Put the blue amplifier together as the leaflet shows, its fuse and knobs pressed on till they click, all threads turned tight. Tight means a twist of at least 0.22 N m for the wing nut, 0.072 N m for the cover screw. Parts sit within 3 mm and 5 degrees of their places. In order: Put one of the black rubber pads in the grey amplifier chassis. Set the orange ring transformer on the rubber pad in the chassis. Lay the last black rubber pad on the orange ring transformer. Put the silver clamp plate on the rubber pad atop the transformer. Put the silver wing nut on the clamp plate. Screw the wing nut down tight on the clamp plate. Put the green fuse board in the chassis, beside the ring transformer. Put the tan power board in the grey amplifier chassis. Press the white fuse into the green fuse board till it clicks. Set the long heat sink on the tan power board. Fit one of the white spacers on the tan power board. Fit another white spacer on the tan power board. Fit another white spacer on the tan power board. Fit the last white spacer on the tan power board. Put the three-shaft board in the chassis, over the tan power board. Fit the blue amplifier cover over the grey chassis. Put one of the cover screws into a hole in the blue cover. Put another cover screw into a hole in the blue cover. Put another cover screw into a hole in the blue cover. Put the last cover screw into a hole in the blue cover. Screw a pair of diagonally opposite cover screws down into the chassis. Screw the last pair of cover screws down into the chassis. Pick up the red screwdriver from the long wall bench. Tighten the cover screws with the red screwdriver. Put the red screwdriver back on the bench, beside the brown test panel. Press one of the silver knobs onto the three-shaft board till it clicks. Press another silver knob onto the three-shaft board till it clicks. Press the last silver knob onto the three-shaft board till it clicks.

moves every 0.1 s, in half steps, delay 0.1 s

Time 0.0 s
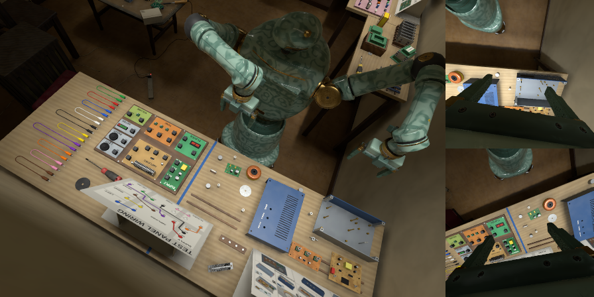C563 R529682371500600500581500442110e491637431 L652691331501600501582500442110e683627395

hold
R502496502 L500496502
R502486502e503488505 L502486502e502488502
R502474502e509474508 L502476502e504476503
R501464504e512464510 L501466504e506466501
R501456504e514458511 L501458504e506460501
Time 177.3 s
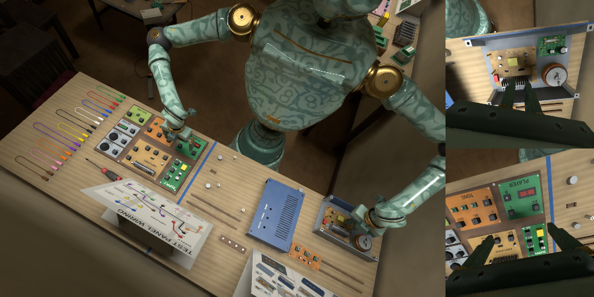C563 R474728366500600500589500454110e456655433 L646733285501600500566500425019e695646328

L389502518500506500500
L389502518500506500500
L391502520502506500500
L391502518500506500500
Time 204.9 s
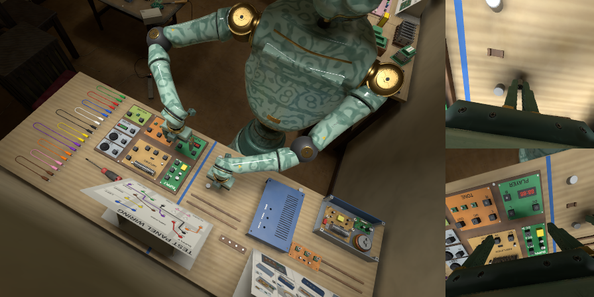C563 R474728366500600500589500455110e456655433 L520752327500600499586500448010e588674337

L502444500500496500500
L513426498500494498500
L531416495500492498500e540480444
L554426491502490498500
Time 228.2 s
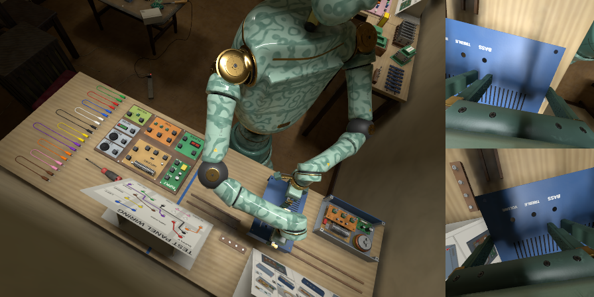C563 R572729279503600509541490591110e508664308 L588730313496599490542510590110e648675362

R511436520505508497500 L506432489495510503500
R521448530507518497500 L524442492496518501500
R532460538507526495500 L543456495496526501500
R541474544507530495500 L555470497495532503500
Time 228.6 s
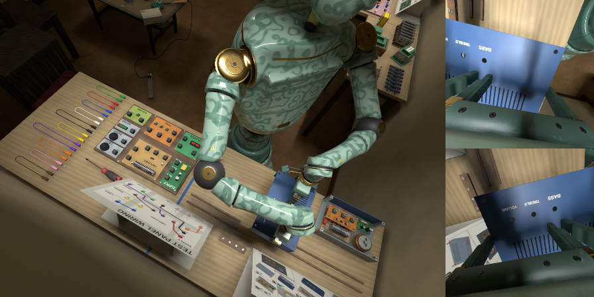C563 R573719281504600508553491584110e506658306 L594719313495599491553510584110e655669361

R547482547507532495500 L560478496495532503500
R551490547507532495500 L559484498495532503500
R553494548507530495500 L559488498495532503500
R554494550505530495500 L557492498495532503500
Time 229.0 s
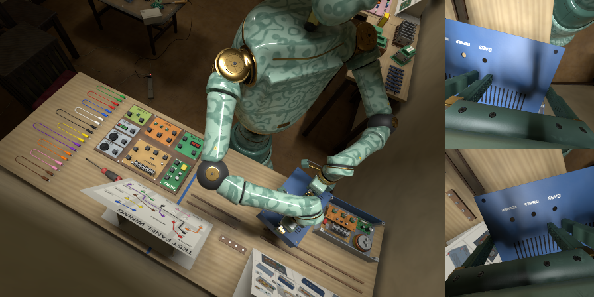C563 R581717288506600506572491569110e509657305 L608717314493599493571510569110e666668366

R550494549505528495500 L551492499495530503500
R538494537505518493500 L527492498495520505500
R523496522
hold
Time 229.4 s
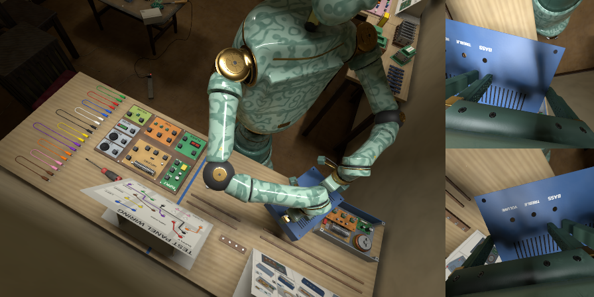C563 R586717292508600505581491558110e512657305 L617716315492599493581510558110e672668370

L487494494497500504500
R514496515
hold
hold
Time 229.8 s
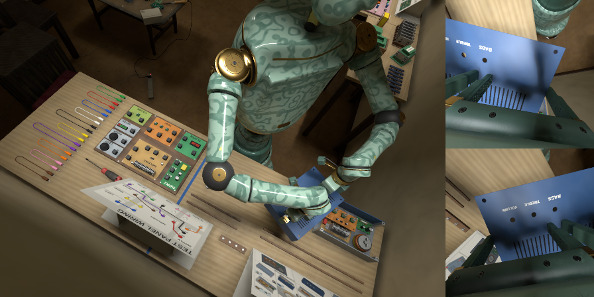C563 R586717292508600505581491558110e512657305 L617716314492600494581510558110e672668369

R530496527505512495500 L511492498497514506500
R549496543505526495500 L537492498497526506500
R560494551505532495500 L551492499497532506500
R560492551503532494500 L549492498497534506500
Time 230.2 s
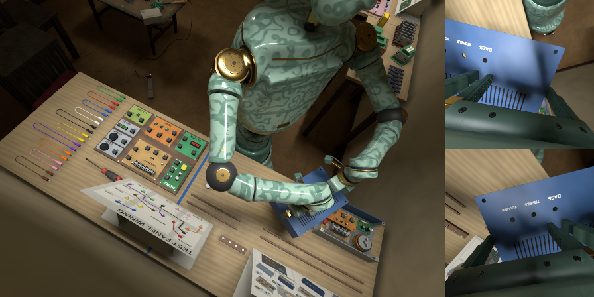C563 R592717297509600504589490545110e516657305 L626716315492600496589510545110e676667373

R559492549503530494500 L543492497497534506500e520506524
R559494549503530494500 L541492499497532506500
R561494549503532494500 L541492499497532506500
R563494549503532494500 L541492499497532506500
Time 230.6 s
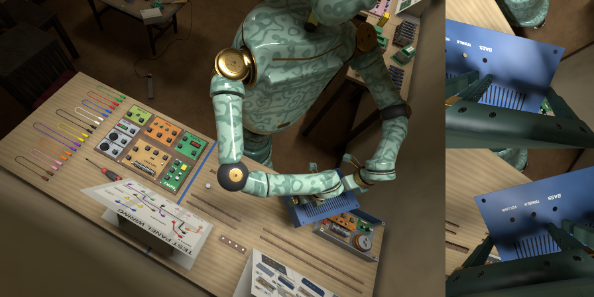C563 R602716305510599501597490522110e525657305 L639716314491600498597509522110e681667377

R563494547503530494500 L537494498499534506500
R563494547501530496500 L535494498499534506500
R565492546501532496500 L533492499499534508500
R565494546501532496500 L532492501499532508500
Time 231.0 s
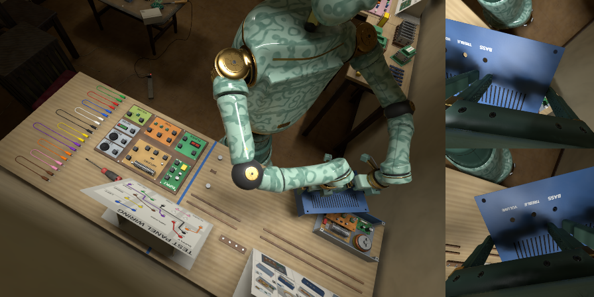C563 R613716314510599499599490498110e536656307 L651715314490600501600510498110e684665380

R566494544501530496500 L530494501499532506500
R566494542501530496500 L528494501499534506500
R561494535501528496500e558502526 L522494500499530506500
R554494529499522496500 L516494503499526506500
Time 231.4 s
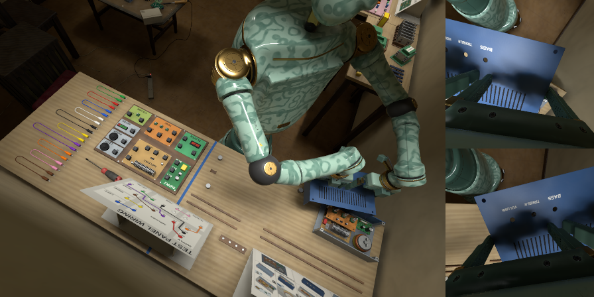C563 R624716322510599497596489475110e548656311 L661715314491600503597510476110e686664382

R535494518499514496500 L502496502501516506500
L487496502
hold
hold
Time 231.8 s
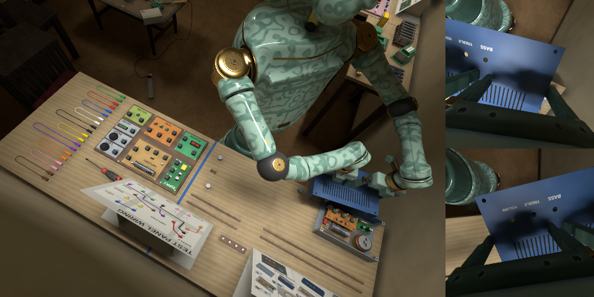C563 R627716324510599496594489469110e552656313 L663715314491600504595510469110e686664382

hold
hold
hold
B502501499
R510496500 B503502498
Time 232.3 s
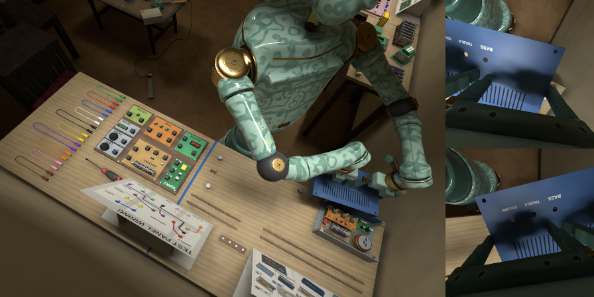C563 R627716324510599496595489469110e552656313 L663714314491600504595510469110e687664381

B504502497
B504503497
B505504496
R510494500 B506504495
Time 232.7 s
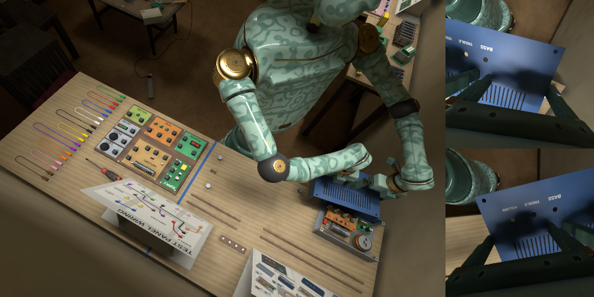C563 R628716323511599496594489468110e553656312 L664715312491600504594510469110e688664379

B507504495
B508505494
B508505494
B509505494
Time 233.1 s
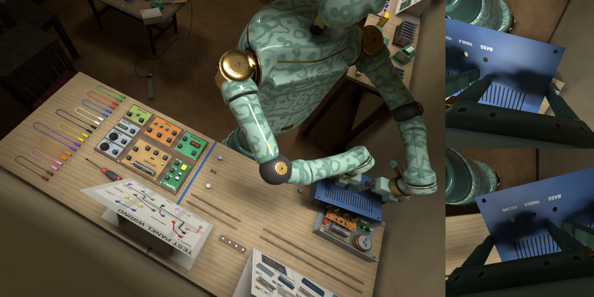C563 R630716320510599496594489467110e554656310 L666715308491600504594510467110e691664375

B509506493
B509506493
B509506493
B509506493
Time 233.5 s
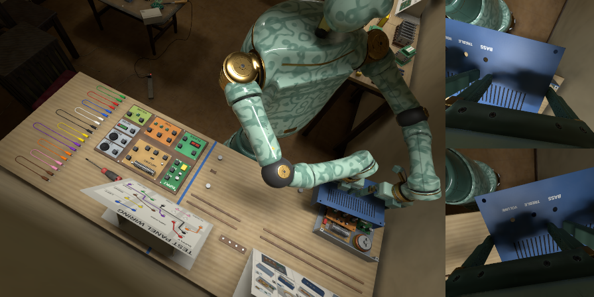C563 R632716316510599496593489465110e556656307 L667715303491600504593510465110e694664370

B509505493
B509505494
B508505494
B507505494
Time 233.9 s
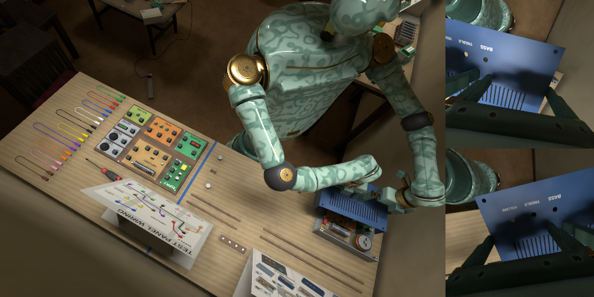C563 R633716312510599495592489463110e557656305 L669715299491600505593510463110e696664365

B507505495
B506504496
B505503496
B505503496
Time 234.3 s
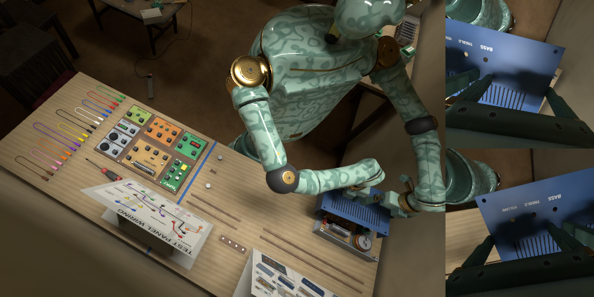C563 R635716309510599495592489462110e558656303 L670715296491600505592510462110e698664361

B504503497
B503502498
hold
hold
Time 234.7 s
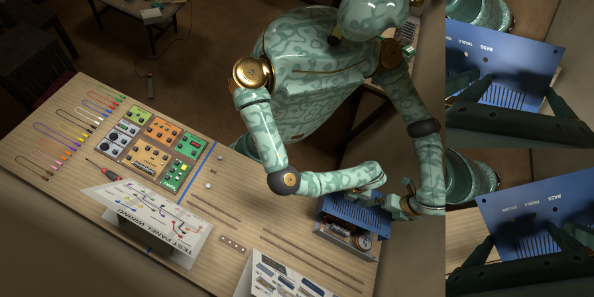C563 R636716307510599495591489461110e559656303 L670715294491600505592510461110e699664359

B501500499
B502501499
B502502498
B503502497
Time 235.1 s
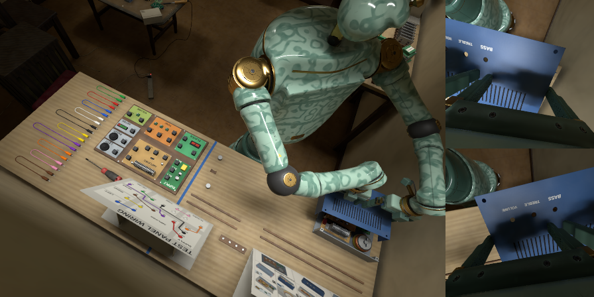C563 R636716307510599495591489461110e559656302 L670714293492600505592510461110e699664358

B504503497
B505503497
B506504495
B507504495
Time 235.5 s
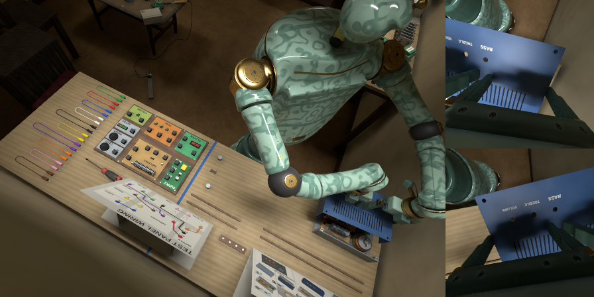C563 R636716305510599495591489460110e560656301 L671715291492600505591510460110e701664356

B508505494
B508505494
B508505494
B509506494
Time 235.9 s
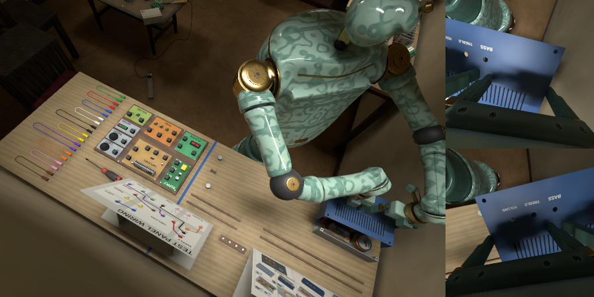C563 R638716301510599495590489458110e561656299 L672715287492600505590510459110e703664351

B509506493
B509506493
B509506493
B509505493
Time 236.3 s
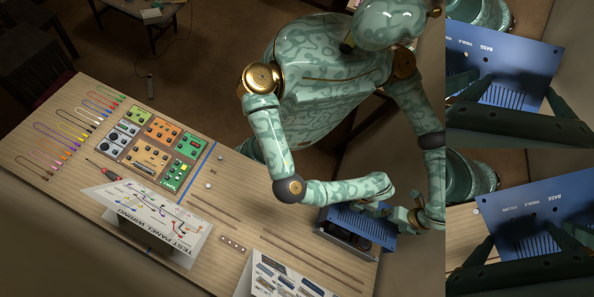C563 R639716297510599495589489457110e563656296 L673715282492600505590510457110e706664345

B509505494
B508505494
B508505494
B507505495
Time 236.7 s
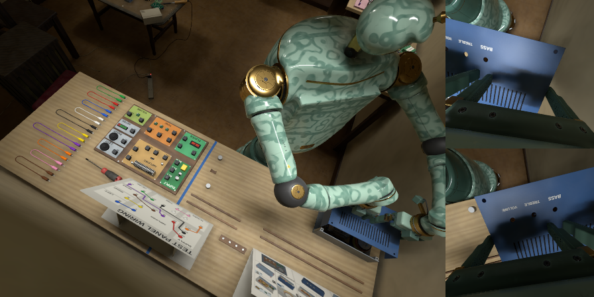C563 R640716293510599494589489455110e564656294 L674715277492600505589510455110e708664340

B506504495
B505503496
B505503497
B504503497
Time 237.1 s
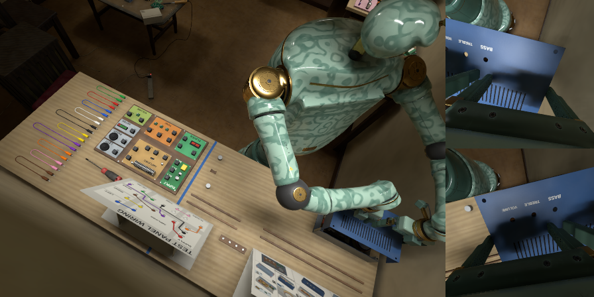C563 R641716291510599494588489454110e565656292 L675715274492600505588510454110e709664337

B503502498
hold
B501500499
hold
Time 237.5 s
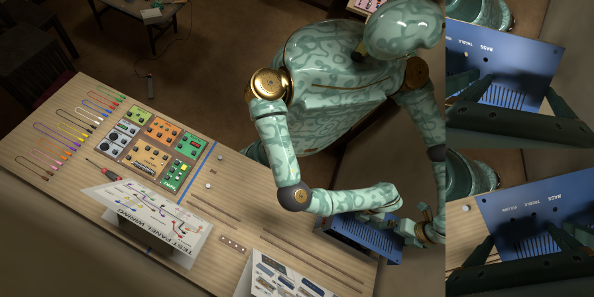C563 R642716290510599494588489453110e565656292 L675715273492600505588510453110e710664336

hold
hold
hold
hold
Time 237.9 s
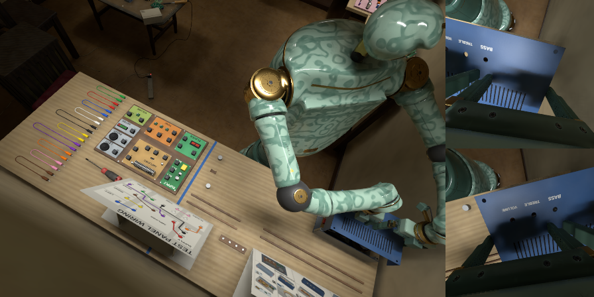C563 R642716290510599494588489453110e565656291 L675715273492600505588510453110e710664336

R500500490 L472504499
R493508483 L465510492
R488510478 L460512487
R490508478 L461510489501502506500
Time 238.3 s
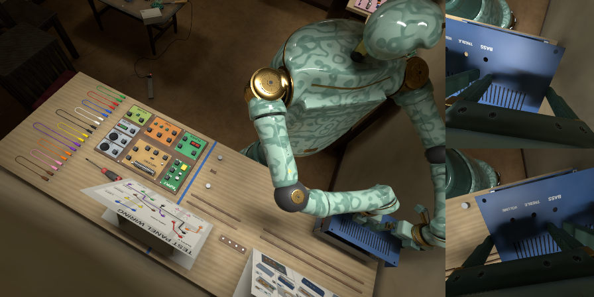C563 R639718287510599494588489453110e562657291 L672717270492600506588510453110e706665333

R498502486 L470506497
R505498493
R509496495498502498500 L481498505
hold
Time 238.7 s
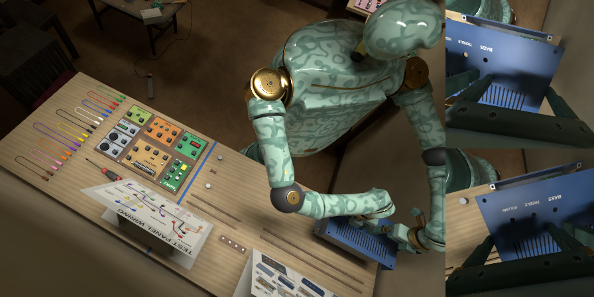C563 R637719286510599494588489453110e561658291 L671718269492600505588510453110e705665332

hold
L481496507
R511494498 L482496509
R515496505498500498500 L487500514503500507500
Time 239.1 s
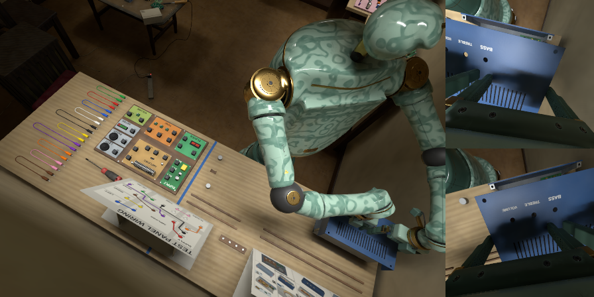C563 R637719286510599494588489453110e561658291 L671718269492600505588510453110e705665332

R521500510500500498500 L492504521
R524502514500498500500 L496506526503500509500
R524502514 L497506528505500509500
R524502516 L496506526505500509500
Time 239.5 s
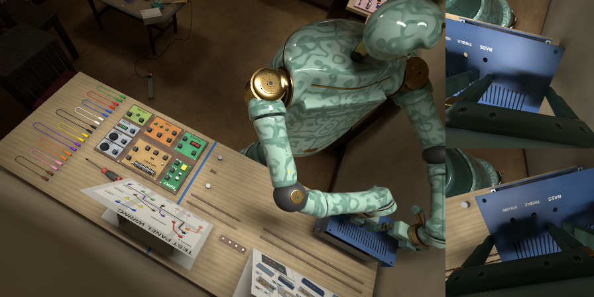C563 R640720289508600495588491454110e564658292 L674719273491599506588511454110e708666336

R522502514500498498500 L496506526
R517498507 L491502519503500507500
R512496500
R509496497498500498500
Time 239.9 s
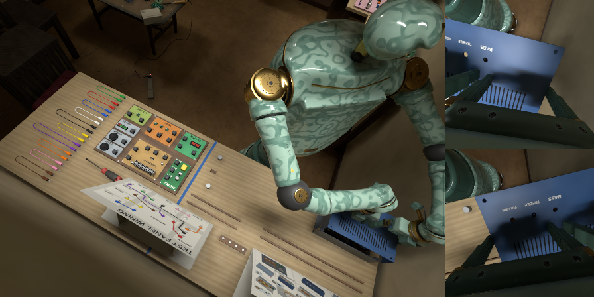C563 R642721292508600496589491454110e566658293 L675721275490599507588512454110e710667338

hold
hold
R511496496 L485500507503500507500
R511498494 L485502506
R511500494 L483502505
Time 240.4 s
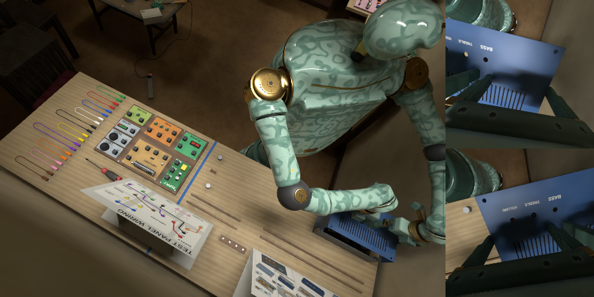C563 R642721292508600496589492454110e566659293 L675721275490599507588512454110e710667338

R509500495498500498500 L483502505
R509502497 L483504507
R509502497 L483504507
R509502495 L483504507
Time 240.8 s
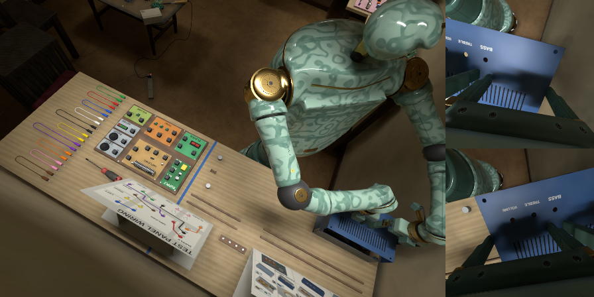C563 R642723291507600497589492454110e567659294 L676722275489599507588513454110e709668338

R509502495 L483504507
R509504497 L483504507
R511502498 L483504505
L481502505
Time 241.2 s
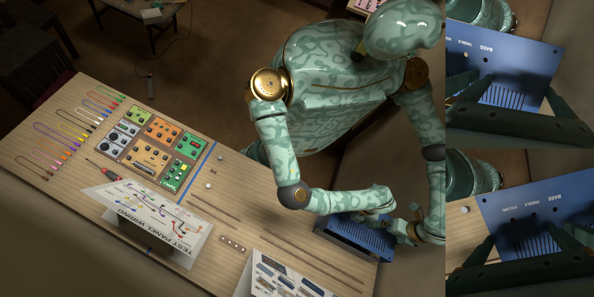C563 R642724291507600497589492455110e567660294 L676724275489599507588513455110e709668338

hold
R509496497
hold
L483498507
R509504495 L483506507
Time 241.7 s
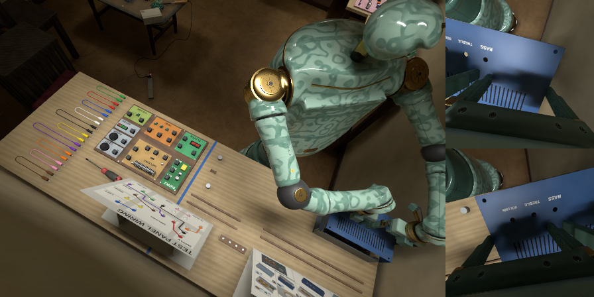C563 R642725292507600497589492454110e567660294 L676724275490599507588512455110e709669338

R509514495 L483516505
R509522495 L483522505
R509524497 L483524505
R511524498 L483526507
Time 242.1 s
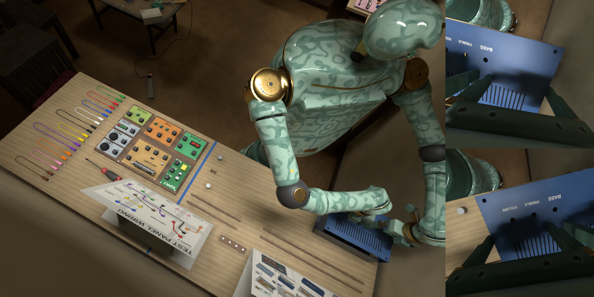C563 R642730291507600497589492455110e567663295 L676729275489599507588513454110e707671339

R509520497 L483524507
R509514495 L483516505
R509508495 L483510505
R509504495 L483508505
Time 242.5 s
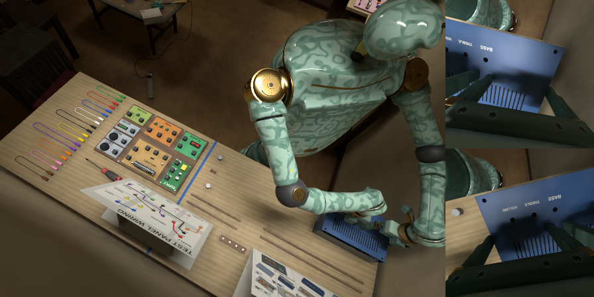C563 R642734291507600497589492455110e567665297 L676733275489599507588513454110e706672339

R509504497 L483506505
R511502498 L483504505
R509502497 L483504505
R509502495 L483504505
